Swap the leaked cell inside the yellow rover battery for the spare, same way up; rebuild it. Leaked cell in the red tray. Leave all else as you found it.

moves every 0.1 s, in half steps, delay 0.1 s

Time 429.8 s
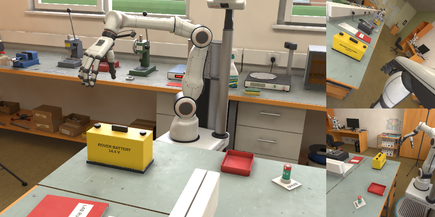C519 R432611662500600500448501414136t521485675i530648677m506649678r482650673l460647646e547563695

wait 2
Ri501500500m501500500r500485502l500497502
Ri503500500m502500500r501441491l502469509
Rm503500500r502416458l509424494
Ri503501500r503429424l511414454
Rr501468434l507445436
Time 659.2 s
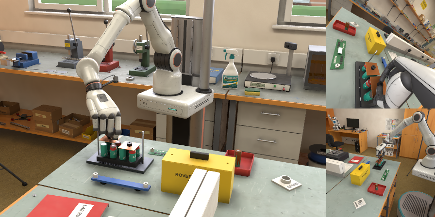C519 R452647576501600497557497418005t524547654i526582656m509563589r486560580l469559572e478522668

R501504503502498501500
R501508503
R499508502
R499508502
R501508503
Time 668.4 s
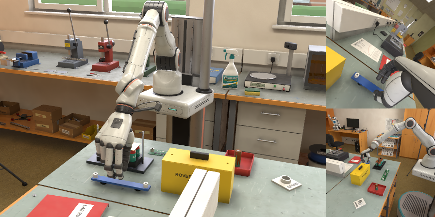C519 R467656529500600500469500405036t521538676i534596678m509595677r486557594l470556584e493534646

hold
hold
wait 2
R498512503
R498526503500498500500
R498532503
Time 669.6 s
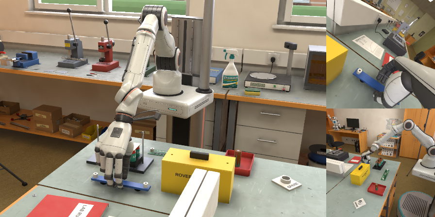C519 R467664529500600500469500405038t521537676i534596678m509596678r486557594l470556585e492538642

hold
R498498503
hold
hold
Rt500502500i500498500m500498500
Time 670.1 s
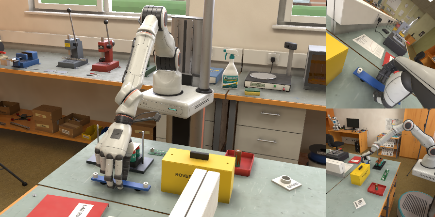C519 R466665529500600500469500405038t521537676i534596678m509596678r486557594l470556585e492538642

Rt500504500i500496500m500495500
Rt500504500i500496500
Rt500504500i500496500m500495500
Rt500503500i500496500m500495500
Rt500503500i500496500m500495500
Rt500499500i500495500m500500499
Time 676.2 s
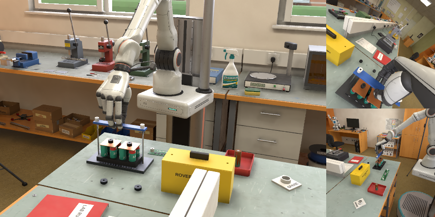C519 R461630574499600500472500404023t522543676i534588677m509587677r485561579l469560572e499508687

R501506503
R499508502
R499508502
R499506502
hold
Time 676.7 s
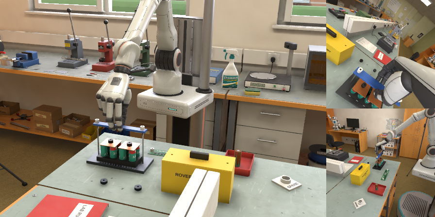C519 R461632574499600500472500404023t522543676i534588677m509587677r485561579l469560572e498509686

R501500503
hold
hold
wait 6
R502498501
R502500501
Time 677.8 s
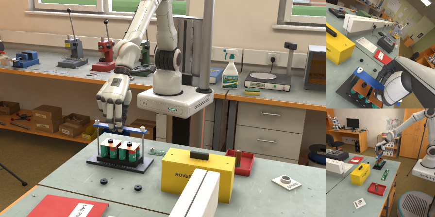C519 R461632574499600500472500404023t522543676i534588677m509587677r485561579l469560572e498509686

R501504503
R499504502
R499504502
R499502502t500517495
R501502503
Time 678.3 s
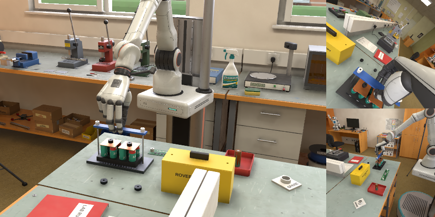C519 R461634574499600500472500404023t522543676i534588677m509587677r485561579l469560572e498509685

R501500503
hold
hold
hold
hold
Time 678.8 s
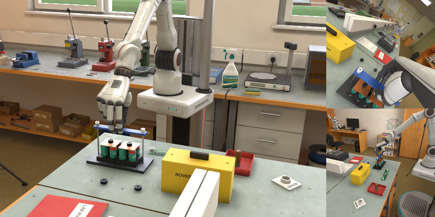C519 R461634574499600500472500404023t522543676i534588677m509587677r485561579l469560572e498509685

hold
R499498502
hold
R497498501
hold
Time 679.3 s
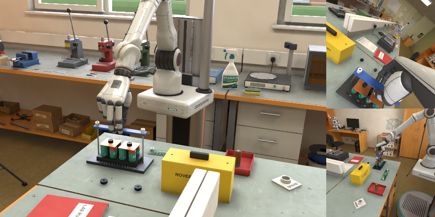C519 R461634574499600500472500404023t522543676i534588677m509587677r485561579l469560572e498509685

R499496502
R502494501
R502492501
R499492502
R498492503
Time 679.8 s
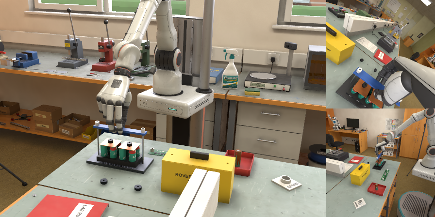C519 R461633573499600500472500404023t522543676i534588677m509587677r485561579l469560572e498509685

R500494504500502500500
hold
hold
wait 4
R500498504
R500500504
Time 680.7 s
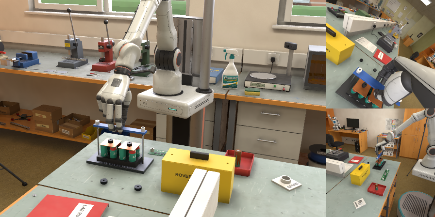C519 R461633574499600500471500404023t522543676i534588677m509587677r485561579l469560572e499509686

R501502503
R501504503
hold
R499502502
R499502502
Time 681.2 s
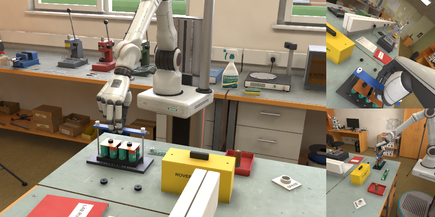C519 R461634574499600500471500404023t522543676i534588677m509587677r485561579l469560572e498509685

hold
hold
hold
R501498503
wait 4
R499500502
R499504502
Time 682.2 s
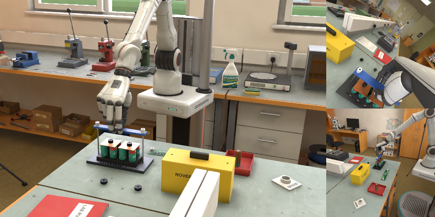C519 R461634574499600500471500404023t522543676i534588677m509587677r485561579l469560572e498509685

R499508502
R501510503
R501508503
R501498503
hold
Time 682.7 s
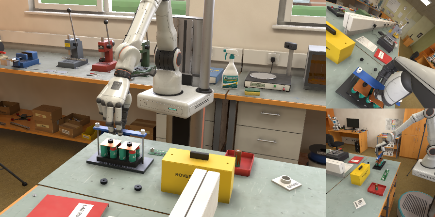C519 R461635574499600500471500404023t521543676i534588677m509587677r485561579l469560572e498509684

hold
hold
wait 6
R501496503
hold
hold
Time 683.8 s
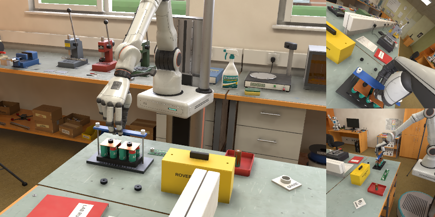C519 R461635574499600500471500404023t521543676i534588677m509587677r485561579l469560572e498509684

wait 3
R498500503
R498504503
R501508503
R501508503
R499508502
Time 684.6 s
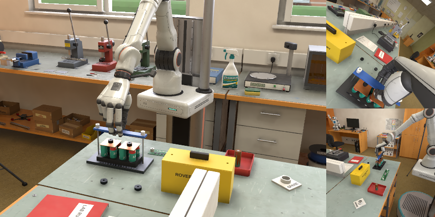C519 R461637574499600500471500404023t521543676i534588677m509587677r485561579l469560572e498510683

R499508502
R501508503
R501508503
R501510503
R499510502
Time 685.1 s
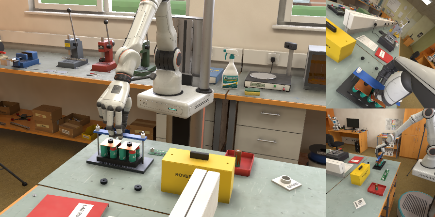C519 R461640574499600500471500404023t521543676i534588677m509587677r485561579l469560572e497510681

R499508502
R498506503
R500508504
R501508503
R499508502
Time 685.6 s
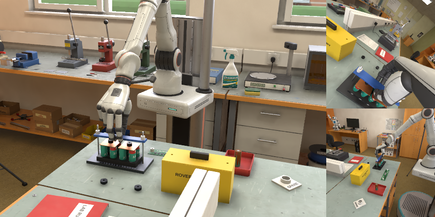C519 R461643574499600500471500404023t521543676i534588677m509587677r485561579l469560572e496511680

R499508502
R501508503
R500510504
hold
R499502502
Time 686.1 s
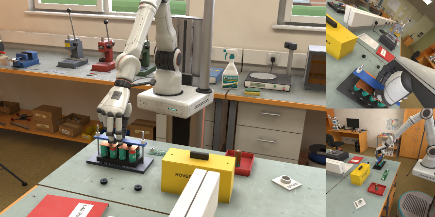C519 R461645574499600500471500404023t522544676i534588677m509587677r485561579l469560572e496512678

hold
R499498502
hold
hold
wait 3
Rt501516495i498493498m500493497
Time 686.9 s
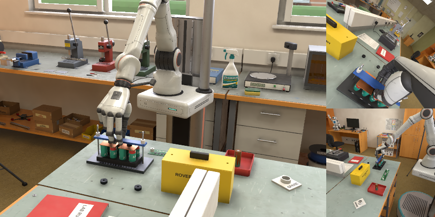C519 R461645574499600500471500404023t522543676i533588677m509587677r485561579l469560572e496512678

Rt500507498i499497499m500497499
Rt500499500i501500500m499500500
Rt500499500i501501500m500501500
Rt500499500i500502500m500502500
Rt500498500i500503500m500502500
Rt500497500i500504500m500504500
R501498503t500495500i500505500m500506500r500498506l501498505
Rt500497500r500498505l500498504
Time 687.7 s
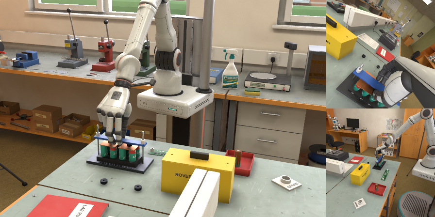C519 R461645574499600500471500404033t522538676i534593677m508593678r485560580l469559573e496512678

Rr500497510l501497508
Rm500502500r500499506l500499503
R501496503i500501500r500500505l502497505
R501492503r500500503l501498504
R499486502r500500503
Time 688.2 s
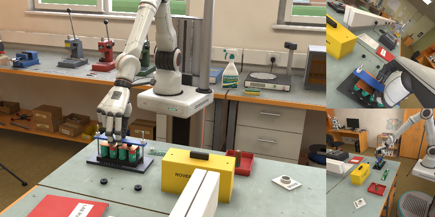C519 R461645574499600500471500404038t521537676i534596677m509596678r486558590l470554581e496512679

R499480502r500500503l500500502
R499476502r500499502l500501502
R501472503
R501478503
hold
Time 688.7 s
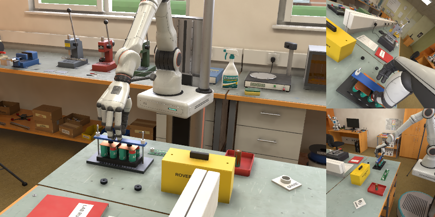C519 R461639574499600500471500404038t521537676i534596677m509597678r486557594l469555585e497510682

R499498502
hold
hold
R501484503t500504500i500497500m500496500
R501466503
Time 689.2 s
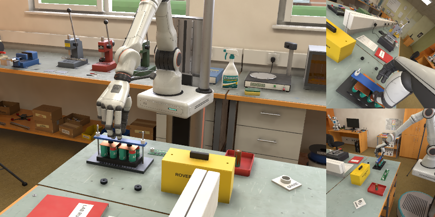C519 R461638574499600500471500404037t522537676i534595678m509596678r486557594l469555585e497510683

R507448504i500497500m500496500
R516442507t500503500i500497500m500496500
R544452517t500503500i500497500
R574472528t500501500i500501500m500499500
R598488535501502498500t500499500i500501500
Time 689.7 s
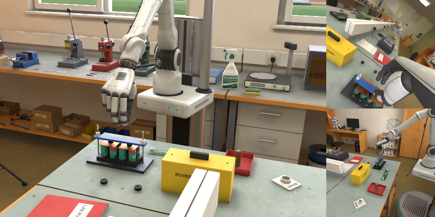C519 R470626577499600500471499404027t522543676i534591678m508590678r486557594l469555585e503507694

R608496538t500501500i499500500m500499500
R612500539t500508498i499496499m500496498r500501497l501501498
R612502539501500498500t501515496i499492498m500493497r500500496l501501496
R604514536t500498501i501502501m500501501r500500499l501500499
R593530532502500497500t499494502i501504501m500503502r500500502l500500502
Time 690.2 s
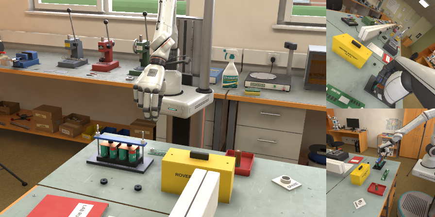C519 R499626586498600499469498405013t522552674i533587676m509586676r486557591l470556582e508505706

R572552527t500500501i500501501m500500501r500500501l500500501
R547570519t500497500i500499500m500501500r500500502l500500502
R533582515502500497500t500498500
R526578511
R522570511
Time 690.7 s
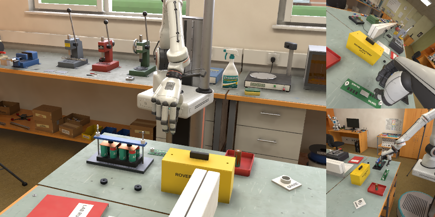C519 R512644591499600500469500405024t521544676i534590678m509589678r486557594l469555585e510506696

R514558508
R506546506
R502532504
R501520503
R499512502
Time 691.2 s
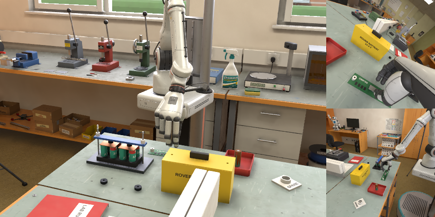C519 R515656592499600500469500405025t521544676i534590678m509589678r486557594l469555585e512508686

R499506502
R499502502
hold
hold
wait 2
R497514501500496500500
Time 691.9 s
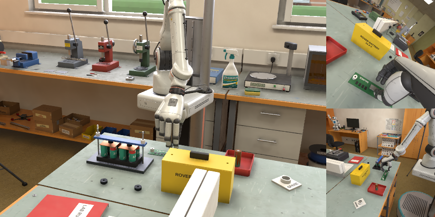C519 R515657592500600500469499405025t521544676i534590678m509589678r486557594l469555585e512509685

R496528500501492498500
R497532501501494498500
R496524502500498500500
R498516503
R499510502
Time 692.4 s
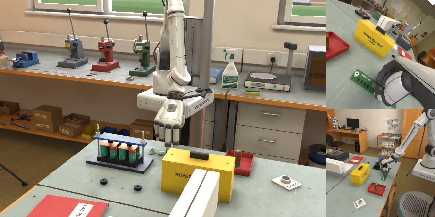C519 R514664591500600501473501404025t521544676i534590678m509589678r486557594l469555585e512511678

hold
hold
hold
hold
R499502502
R499504502
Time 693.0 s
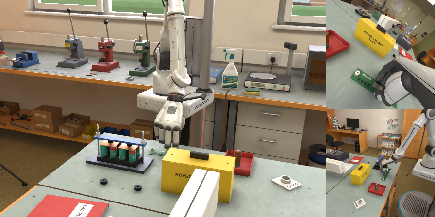C519 R515665591500600500473500404025t521544676i534590678m509589678r486557594l469555585e512511677

R499506502
R499504502
R499504502
R499498502
Ri500500501
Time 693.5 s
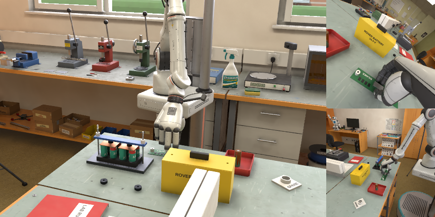C519 R515666591500600500473500404024t521544676i533589677m509589677r486557594l469555585e513512676

hold
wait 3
Rt500502501i500495500m500497501
Rt500503501i500494500m500496501
Rt500504500i500494499m500495500
Rt500506500i500493500m500494500
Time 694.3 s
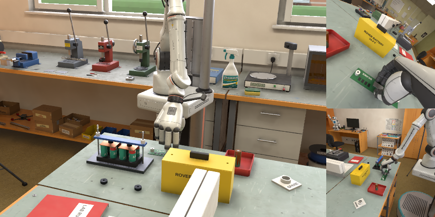C519 R515666591500600500473500404019t522546677i534585678m509586678r486557594l469555585e513512676

Rt500506500i500497500m500494500
Rt500501499i500499499m500499499
Rt500507497i499497498m500498498r500500498l501500499
Rt501512496i499494498m500496497r500500496l501501496
Rt501515496i499493498m500494497r500500496
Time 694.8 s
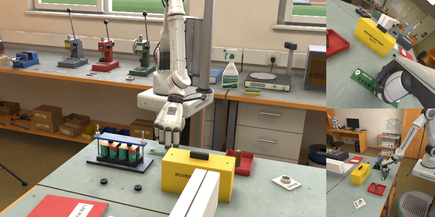C519 R515666591500600500473500404015t522547676i534583678m509583678r486557593l470555584e513512676

Rt501514496r500500496l501501496
Ri498492497m500493497r500500496l501501496
Rr500500496
Rr500501496l500501497
Ri499493498m499494498r500501496l500501497
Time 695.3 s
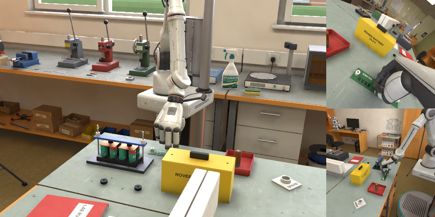C519 R515666591500600500473500404013t521548676i533582678m509583678r486557586l470557578e513512676

hold
Rr500501496l500501497
R499496502
R499492502
R499486502r499502498l500501498
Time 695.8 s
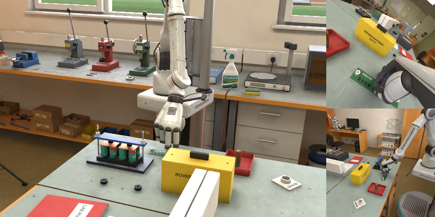C519 R515665591500600500473500404013t521548676i534583678m509583678r486558581l469559573e513512677

R499480502
R499472502
R499472502
R499484502
hold
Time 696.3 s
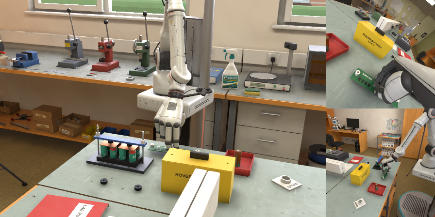C519 R515660591500600500473500404013t521548676i534583678m509583678r486560579l469560572e512510682

hold
hold
hold
R497498501
hold
hold
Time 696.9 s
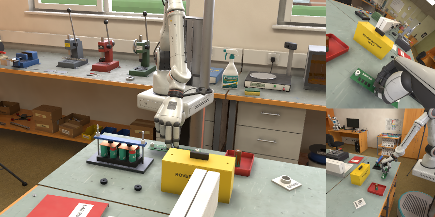C519 R514660591500600500473500404013t521548676i534583678m509583678r486560579l469560572e512510682

R499486502
R499472502
R496456502
R493446500
R489440498
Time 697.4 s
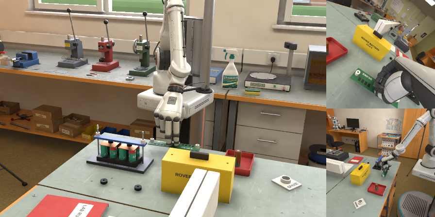C519 R514651591500600500472500404013t521548676i534583678m509583678r486560579l469560572e511507690

R486440496
R482438494
R476436493500500500500
R470432492
R461432488
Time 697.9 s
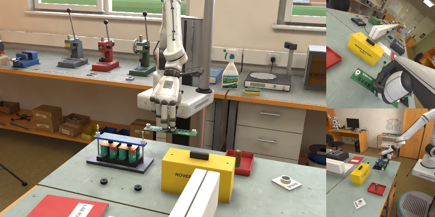C519 R508634589500600500472500404013t521548676i534583678m509583678r486560579l469560572e508505704

R447436483
R430452477500502500500
R414474472
R407494473
R405498472501502503500
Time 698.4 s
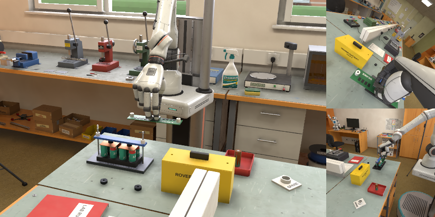C519 R489624583501600501472501404013t521548676i534583678m509583678r486560579l469560572e507505703

R409498474
R415498475499502502500
R423498477
R434498482497502501500
R447500487
